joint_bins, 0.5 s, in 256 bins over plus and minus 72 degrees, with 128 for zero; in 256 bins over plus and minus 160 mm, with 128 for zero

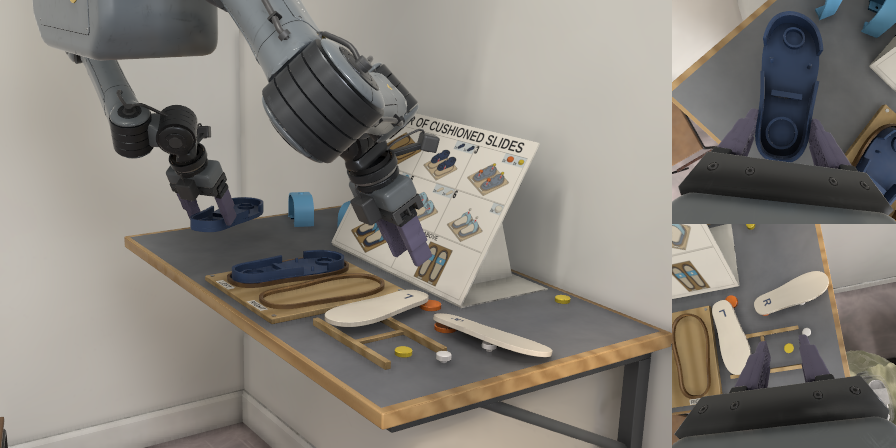R joints -26 63 -12 141 -44 -60 -79, 302 -282 960, 47 -1 -88, 0 -100 0, 42. L joints 26 61 -108 128 68 -76 -115, 266 306 882, 43 28 -86, 55 -84 0, 70. Torso joints 540. Base. Camera -494 -1353 1361, 51 82 -26, 85 -53 1

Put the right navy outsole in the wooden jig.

127 128 128 128 129 128 127 113 173 102 71 128 145 113 144 160 129 128 128 128
